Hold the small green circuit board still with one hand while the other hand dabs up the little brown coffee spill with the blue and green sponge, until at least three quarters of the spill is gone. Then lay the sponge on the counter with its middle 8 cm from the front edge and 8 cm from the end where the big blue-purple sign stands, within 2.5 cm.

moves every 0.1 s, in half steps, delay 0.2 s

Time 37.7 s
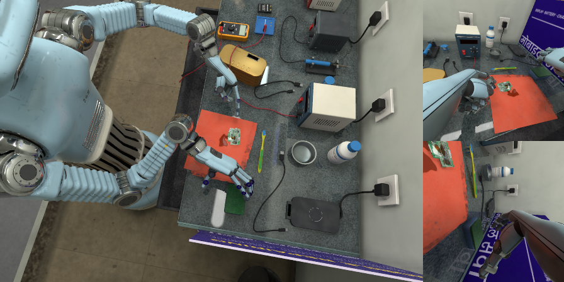C573 R512698271484566427598504483108t516523626i525655627m506655627r489656622l472656603e431702272 L507699347452567444412461528000t534381586i532333627m506438569r491442563l479442556e437677426

hold
R513510496t500507500i500492500m500492500r500492500l500496503 L499512484500502500500
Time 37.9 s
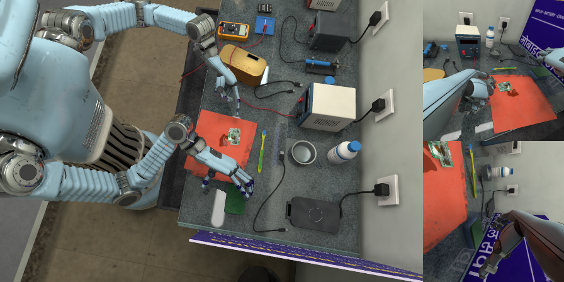C573 R511698271484566427598504483108t516523626i525655627m506655627r489656622l472656603e430702272 L507699347452567444412461528000t534381586i532333627m506438569r491442563l479442556e437677426

R525522490t500509502i500488500m500488500r500488500l500491503 L500526469
R535538484t500510500 L501538458
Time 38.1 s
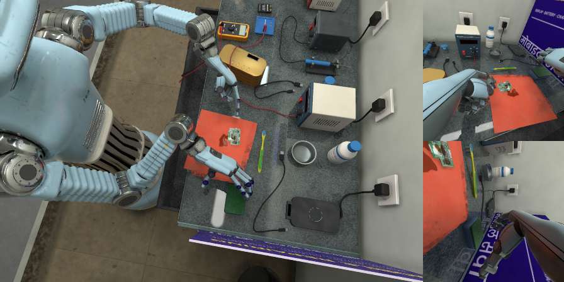C573 R511698271484566427598504483108t516523626i525655627m506655627r489656622l472656603e430702272 L507699347452567444412461528000t534381586i532333627m506438569r491442563l479442556e437677426

R538548483501500498500t500504502 L501544455
R528550485t500504499 L499542470
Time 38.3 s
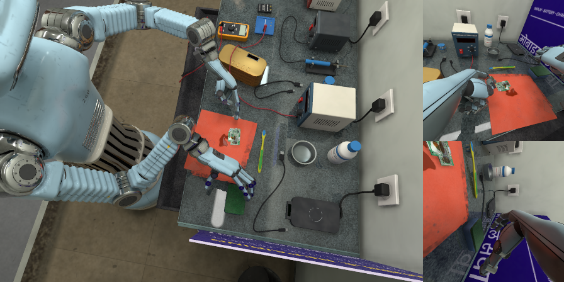C573 R514701270484566427598504482103t516528627i525648628m506648627r489649622l472651606e431702272 L507702344452567444413461529000t534381586i532333627m506438569r491442563l479442556e438679424

R515548488501500498500t500502501i500498500e496500478 L499532488
R505542489t500500499i500499500e500498464 L498522499
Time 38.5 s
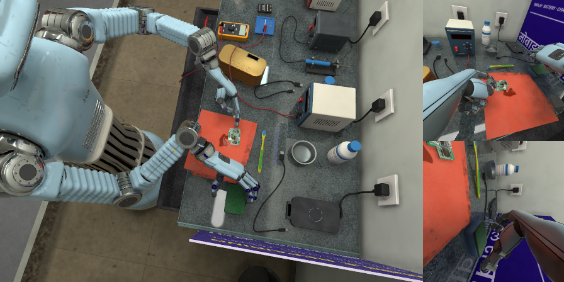C573 R518706269484566427598504482094t516533628i525644627m506644627r489644622l472647606e431702271 L507707339451567444413461529000t534381586i532333627m506438569r491442563l479442556e438682421

R502534492t500502498i500501500e502496465 L498518499
R500520496i500501500e501498480 L500510500
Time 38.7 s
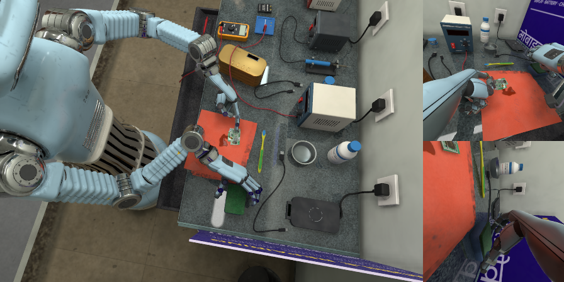C573 R520711267484566427598504482094t516533628i525643627m506643627r489644622l472647606e431702269 L507711337452567444413461529000t534381586i532333627m506438569r491442563l479442556e438684419

R501506498t500502499
hold
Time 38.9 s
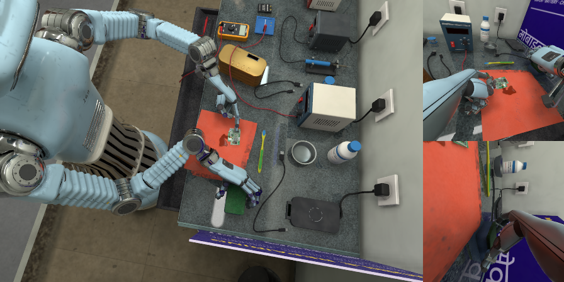C573 R521715266484566427598504482094t516533628i525643627m506643627r489644622l472647606e431701266 L508712337452567444412462529000t534381586i533333627m506438569r491442563l479442556e437685419

Li497499499
hold
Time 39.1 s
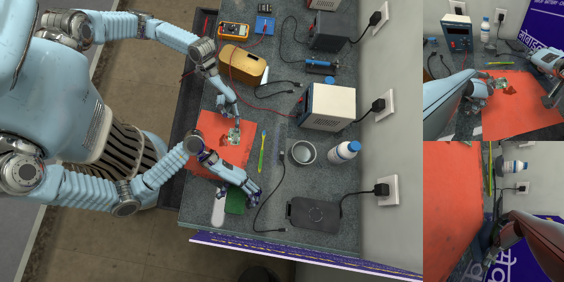C573 R521716266484566427598503482092t516535627i525643627m506643627r489644622l472647606e431701265 L508713337453567443412462529000t534381586i534334628m506438569r491442563l479442556e437685419

Li496499499
hold
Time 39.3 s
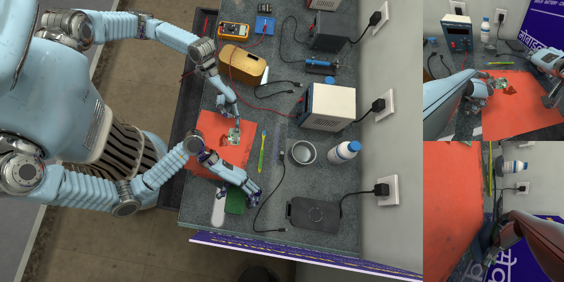C573 R521716266484567427598503482092t516535627i525643627m506643627r489644622l472647606e431701265 L508713337453567443412463529000t534381586i534334628m506438569r491442563l479442556e436685419

hold
Li496499500
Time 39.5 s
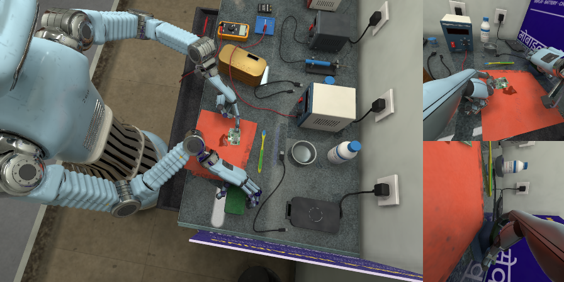C573 R521716266484567427598503482092t516535627i525643627m506643627r489644622l472647606e431701265 L508713337453567443412463529000t534381586i533334627m506438569r491442563l479442556e436685419

hold
hold
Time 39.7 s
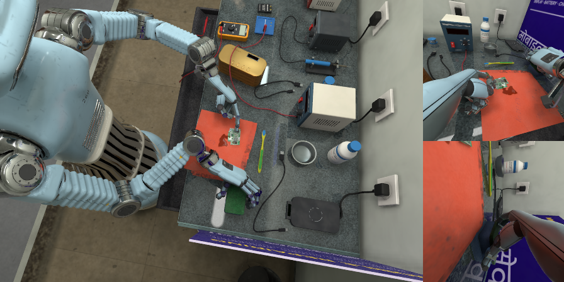C573 R521716266484567427598504482092t516535627i525643627m506643627r489644622l472647606e431701265 L508713337453567443412463529000t534381586i533334627m506438569r491442563l479442556e437685419

hold
Li496499499
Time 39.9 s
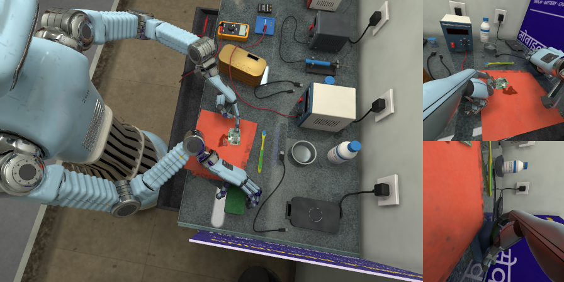C573 R521716266484567427598503482092t516535627i525643627m506643627r489644622l472647606e431701265 L508713337453567443412463529000t534381586i533333627m506438569r491442563l479442556e437685419

Rt500509501i500490500m500490500r500490500l500490500
Rt500512501i500488500m500488500r500488500l500488500
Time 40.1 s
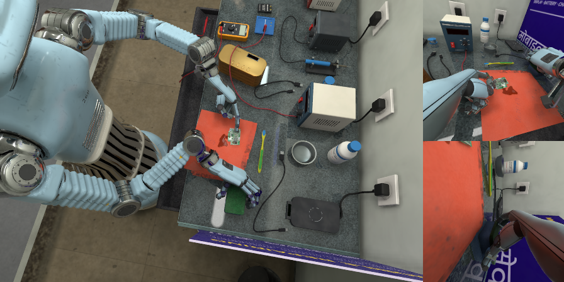C573 R521716266484567427598504482092t516535627i525643627m506643627r489644622l472647606e431701265 L508712337453567443412463529000t534381586i532334627m506438569r491442563l479442556e436685419

Rt500512501i500488500m500488500r500488500l500488500
Rt500512500i500488500m500488500r500488500l500489500 L499506502504500505500
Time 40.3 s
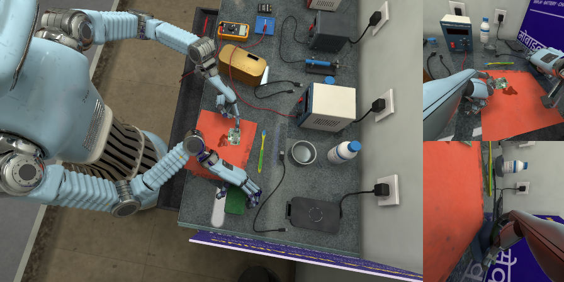C573 R521716266484567427598504482089t516536627i525641627m506641627r489642622l472644606e431701265 L508712337453567443412463529000t534381586i532333627m506438569r491442563l479442556e436685419

Rt500501500i500498500m500499500r500496500l500497500 Li496499500
Rt500503501i500496501m500499500
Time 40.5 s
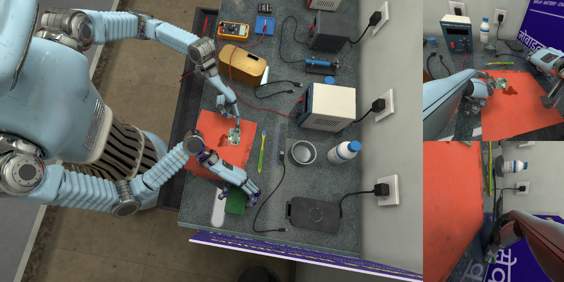C573 R521716266484567427598503482073t516544628i525634627m506633627r489633622l472635606e431701265 L508712337453567443412463529000t534381586i532333627m506438569r491442563l479442556e437685419

Rt500506501i499494501m500498500
hold
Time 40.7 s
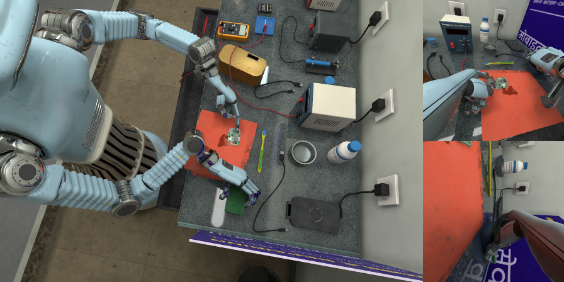C573 R521716266484567427598503482068t516547628i525632627m506631628r489627622l472629607e431701265 L508712337453568444412463529000t534381586i532333627m506438569r491442563l479442556e437685419

Rt500508500i499493500m500496500r500498500l500498500
R500498500i500492500m500495500r500497500l500497500
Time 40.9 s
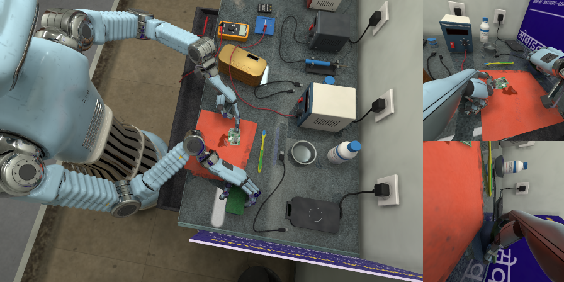C573 R521716266484567427598503482067t516548628i525631628m506632627r489628622l472631606e431701265 L508712337453568444412463529000t534381586i532333627m506438569r491442563l479442556e437685419

R500492500500498500500t500506500i500492500l500497500
R498476504500492500500t500506500i500491500m500495499r500497500l500497500
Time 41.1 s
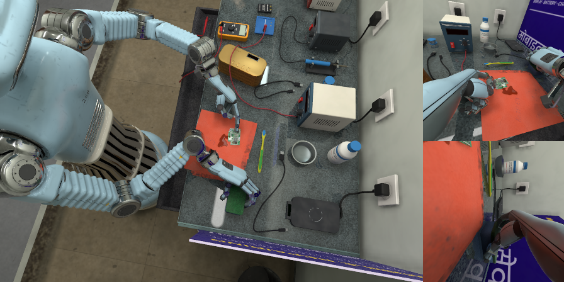C573 R521716266484567427598503482064t516550629i524630628m506630628r489628622l472631606e431701265 L508712337453568444412463529000t534381586i532333627m506438569r491442563l479442556e437685419

R495462511500484500500t500506500m500495499r500497500l500497500
R492456520501472498500t500506500i500492500e492498462
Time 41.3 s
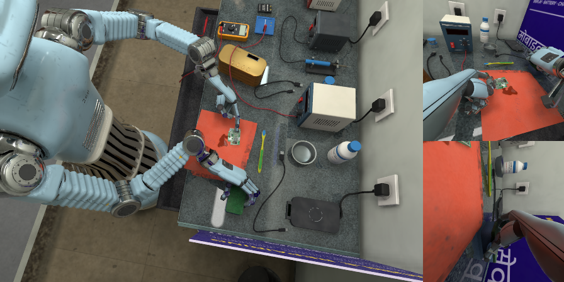C573 R521715266485567427598503483060t516552628i525629628m506629628r489626622l472629606e431701265 L508712337453568444412463529000t534381586i532333627m506438569r491442563l479442556e437685419

R489462530501460498500t501507500m500495500r500498500l500498500e486498448
R487472534500454500500i499492500r500498500l500498500
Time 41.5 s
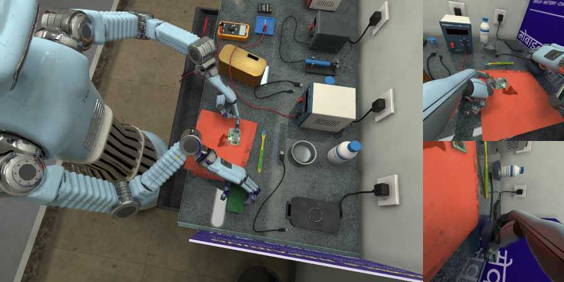C573 R520711267489567426599503489058t516553629i525627628m506627627r489624622l472627606e431701263 L508712337453568444412463529000t534381586i532333627m506438569r491442563l479442556e437685419

R485482537500450500500
R487490538503450499500t500506499i499492499m500496499r500498500l500498500 Li496499499
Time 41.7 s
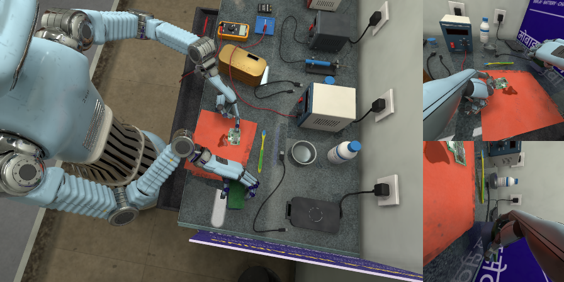C573 R520707271501567426600502504055t516555629i525626628m506626627r489623622l472626606e429701257 L508712337453568444412463529000t534381586i532333627m506438569r491442563l479442556e437685419

R485496537503450499500
R488498537503450499500t500506499i500492499m500496499r500498500l500498500
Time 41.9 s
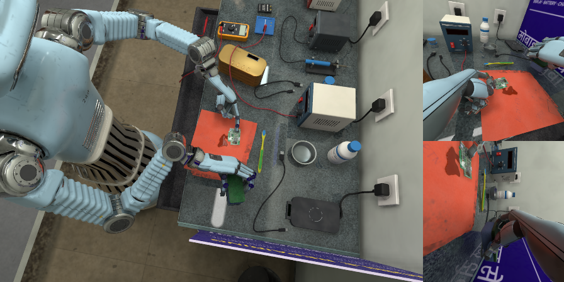C573 R519704275515567427597502522052t516556629i525625628m506625627r489622622l472625606e426701252 L508712337453568444412463529000t534381586i532333627m506438569r491442563l479442556e437685419

R488500537503450499500t501507499i500492499m500495500r500497500l500497500
R488500537504450497500 Li496499500
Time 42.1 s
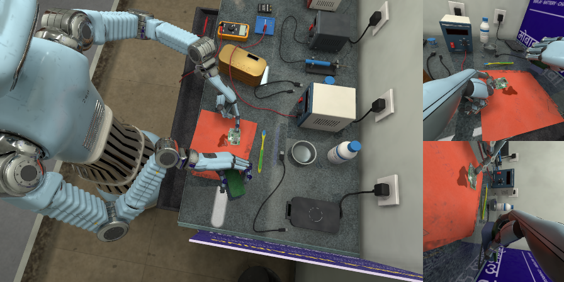C573 R518704280529567432591502540051t516557628i524624628m506624627r489621622l472624606e423701246 L508712337453568444412463529000t534381586i532333627m506438569r491442563l479442556e437685419

R488502537504448497500t501507500i499491500m500494500r500497500l500497500e487462428
R489502535503448499500t500507500i499490500m500494500r500497500l500497500
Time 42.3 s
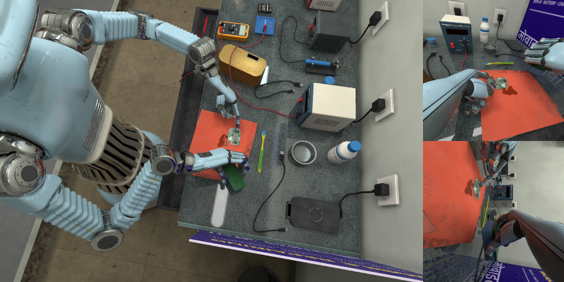C573 R517703284541567439582501557048t516558628i525623628m507623627r489620622l472622606e421699240 L508712337453568444412463529000t534381586i532333627m506438569r491442563l479442556e437685419

R491502536503450499500
R492504541503450499500
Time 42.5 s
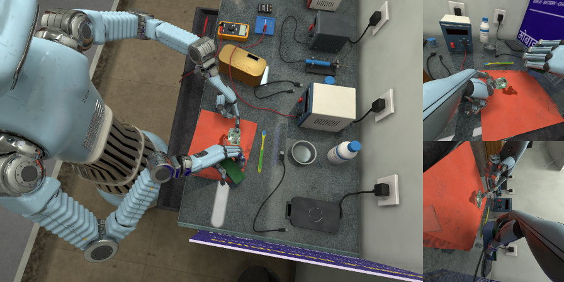C573 R516703289553567448570500572046t516560628i525622628m507622627r489618622l472621606e419695232 L507712337453568444412463529000t534381586i532333627m506438569r491442563l479442556e437685419

R493508544503448499500t500506499i500491499m500495499r500498500l500498500
R496512547503448499500t501510498i500488498m500491499r500493500l500493500
